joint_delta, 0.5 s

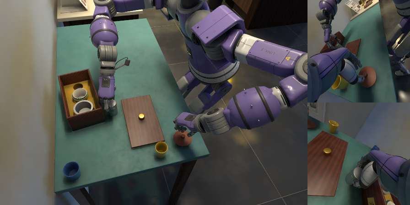R joints 109 22 -100 102 -115 44 -156, 460 92 67, 0 -1 -100, 42 91 -1, 37, tips 15 21 124, 24 73 125, 6 73 125, -10 40 62. L joints 83 120 -94 134 125 -37 -82, 215 336 71, 0 0 -100, -42 91 0, 28, tips 15 -26 124, 24 -68 125, 7 -69 125, -10 -40 66. Torso joints 426. Base. Camera 537 707 820, -26 -57 -77, -93 37 4

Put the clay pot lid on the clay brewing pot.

R507501504505507505500485t501515497i499491499m500492498r500501496 L500500500500500500500501t500500500r500500500 B500500500
